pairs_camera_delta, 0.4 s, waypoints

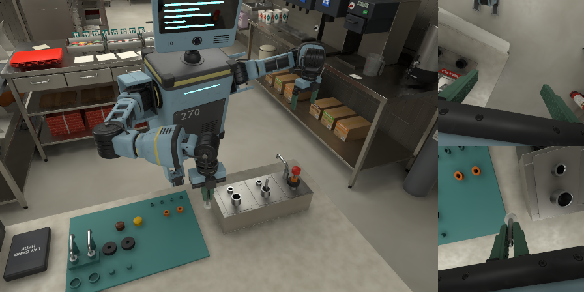R -38 169 965, -2 80 60, 94 -19 28, 9. L 374 -188 1273, -2 80 60, 84 -31 44, 110. Base. Camera 906, 2 -80 -60

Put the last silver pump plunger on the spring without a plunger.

R: position x=+103 y=-44 z=+33 rotation rx=+0.0 ry=+0.1 rz=-0.1 grip=-9 | L: position x=+0 y=+0 z=+0 | base forward=+0 left=+0 turn_left=+0.0
